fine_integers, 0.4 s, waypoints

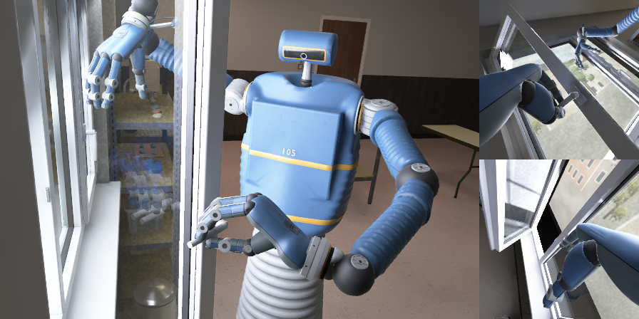R 590 -414 1635, 0 0 -100, 100 0 0, 154, tips 26 -17 196, 37 167 199, 7 168 200, -22 168 194. L 854 59 1424, 18 -89 -43, 8 45 -89, 10, tips 26 -56 197, 37 -92 199, 7 -92 200, -22 -87 194. Camera 1561 430 1881, -86 -39 -33, -43 90 7
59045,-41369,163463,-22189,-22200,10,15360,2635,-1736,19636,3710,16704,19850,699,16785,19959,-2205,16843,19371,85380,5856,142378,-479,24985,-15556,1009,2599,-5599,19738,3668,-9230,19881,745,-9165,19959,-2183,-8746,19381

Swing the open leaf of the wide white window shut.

58954,-41543,163466,-22222,-22192,2,15360,2630,-1731,19637,3712,16702,19851,695,16783,19960,-2208,16840,19372,83582,-3752,142455,-2487,24568,-15045,0,2842,-7776,19054,3682,-8150,19514,728,-8409,19667,-2184,-8717,19382
